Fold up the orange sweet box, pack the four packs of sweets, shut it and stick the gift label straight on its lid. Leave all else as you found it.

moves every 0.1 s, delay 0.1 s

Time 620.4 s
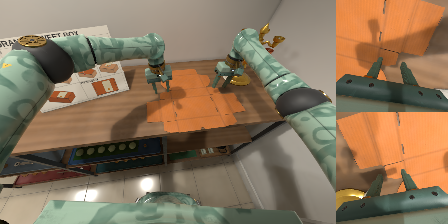C554 R565604365490599499401490487050e584558295 L490604354510599501401510487050e431534307 E502554

R498516499 L501519498
R499509499 L500511499
R500504499 L500505499
hold
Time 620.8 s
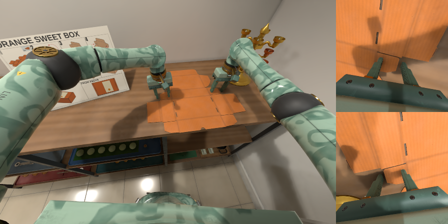C554 R565609366490599499401490486050e583561295 L490611354510599502401510487050e432539308 E502554

hold
R497501499 L504501500
R494500498 L508499501
R492499498 L510499501
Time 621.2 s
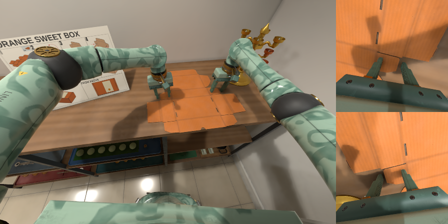C554 R565609365490600499401490486051e583561295 L491611354509600501401509487050e433539308 E502554

R493499498 L507499500
L504498500500499499500
R496497499 L503497499
R496495499500500500500 L504495499500500499500
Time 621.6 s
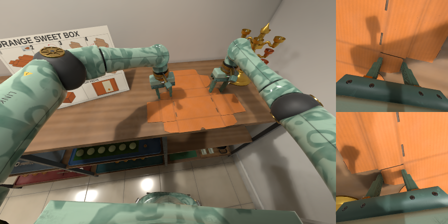C554 R563609365491600499401491487052e583561294 L493611355509600501401509486052e435539307 E502554

R495493499500500499500 L504493499500500500500
R495492499500500498500 L505491499500500502500e509491500
R494491499501500498500 L505490499500500503500
R493489499501500498500 L506489499500500502500
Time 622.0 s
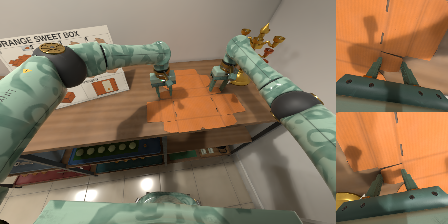C554 R563607365495600499401495487052e583560295 L493609354505600501401506486052e437537307 E502554

R494490499 L506490499500500501500
R500492500500499502500 L499492499500500498500
R508497501499500505500 L492496498500500496500
R510506501499500505500 L489506499501500495500
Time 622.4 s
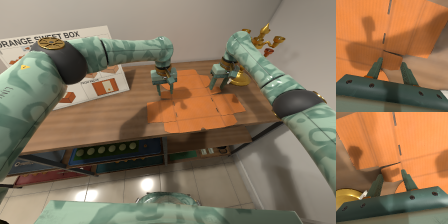C554 R563604365495600500401495487050e583559295 L493605354505600500401505486050e438535307 E502554

R507514501499500505500 L492514499501500495500
R503515500 L497515499
R500509500 L500509500
R499504499 L501504499
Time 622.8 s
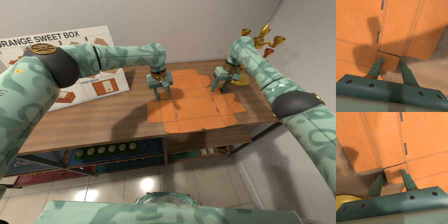C554 R566609365490599498401490487050e583560295 L490610354510599501401510486050e432537307 E502554

hold
hold
hold
R495499498 L505499500500499499500
R490499497 L510499500500498499500
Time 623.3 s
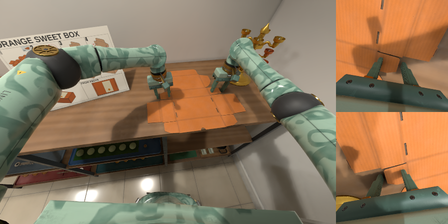C554 R565609365490599498401490487050e583561295 L490611354510600501401510486050e433538307 E502554

R491500498 L509500500
R494499499 L506499500
R494498499 L506498500
R494497500 L505497500
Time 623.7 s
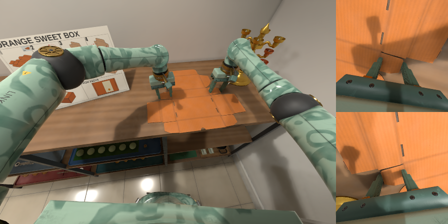C554 R563609365491600498401491487052e583561295 L493611354510600501402510485052e435539308 E502554

R494496500500500501500 L505495499500500500500
R493494499501500500500 L505494499500500501500
R493493499501500499500 L506493499500500502500
R493492499500500498500 L507491499500500502500
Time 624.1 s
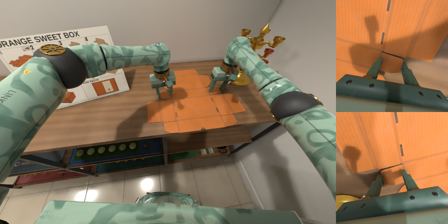C554 R563608365493600499401493487053e583561295 L493610355507600501401507485052e437538308 E502554

R492491499500500498500 L508490499500500501500
R493491499 L507491499500500500500
R501493500500500503500 L499493498500500498500
R509497501500500505500 L490496497501500496500
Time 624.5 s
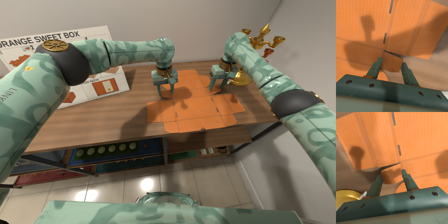C554 R562604365498600500401498488052e582559295 L494606355503600501401503485052e440535308 E502554

R512506501500500505500 L487506498501500495500
R508514500499500505500 L491515498501500495500
R503515500 L497516499500500497500
R500509500 L500510500
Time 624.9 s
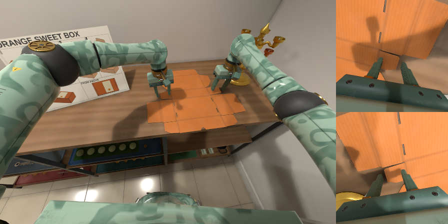C554 R566607365491600499401491488050e584560295 L490608354509600502402509485050e432537308 E502554

R499504499
hold
hold
hold
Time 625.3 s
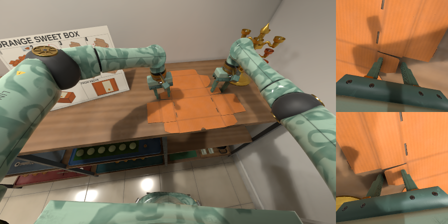C554 R565609365490599499401490488050e583561294 L490611354510599501402510485050e432539307 E502554

R495499499 L505499500
R491499499500500501500 L509499500500500499500
R492497499500500503500 L508497500501500497500
R494494499500500506500 L505494500501500494500
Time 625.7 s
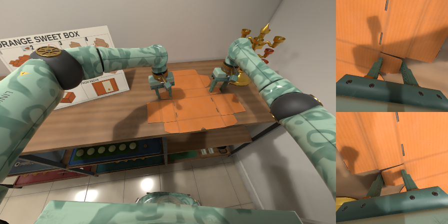C554 R563609365489599498401489488050e583561294 L493611354511599501402511485050e434539307 E502554

R494489499499500509500 L505489500502500491500
R493485499499500511500 L506485500502500489500e482495498
R489480498499500512500 L510479501502500488500
R484477498498500511500 L516477502501500489500
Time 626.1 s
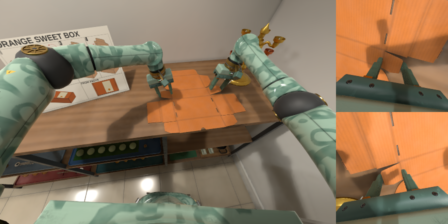C554 R562604365477597498403477488051e584560295 L494606354523597504404523485051e428538307 E502554

R477479497499500509500 L522479502501501492500
R472483496499500506500 L527483503501500494500
R469491495499500504500 L531491503501500496500
R468499496500500504500 L532499504501500496500
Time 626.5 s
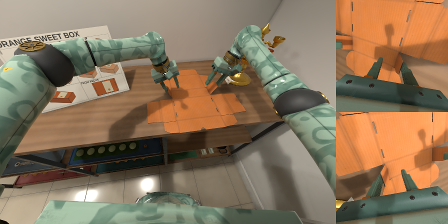C554 R552596363467594496407466489050e583558295 L504598356533594505407534486050e429536307 E502554

R470508496499500507500 L530508504501500493500
R474514496499500510500 L526514504502500490500
R482520497499500509500 L518520503502500491500
R489521498499500506500 L511521502501499494500
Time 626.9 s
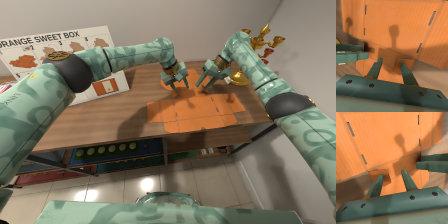C554 R540601362457590495411457489050e580562295 L516602357543590506411543487050e438541307 E502554

R494514498 L505514500
R499502499 L500503499
R504493500500500496500 L495492499500500504500
R510481501501500491500 L490481498499501509500
